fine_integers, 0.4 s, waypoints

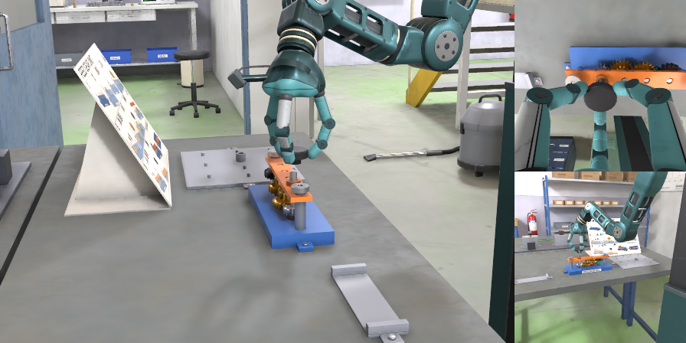R 530 54 137, 1 2 -100, -72 -69 -2, 38, tips 0 -27 152, 24 14 152, -24 14 152. Camera 1050 1047 429, -40 -87 -28, -91 42 -2
53015,5395,13741,-28688,12262,-51,3829,0,-2739,15190,2408,1390,15182,-2351,1357,15212

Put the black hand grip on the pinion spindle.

53142,5192,12353,-28683,12264,-66,2360,0,-1499,14728,913,393,14487,-951,357,14512
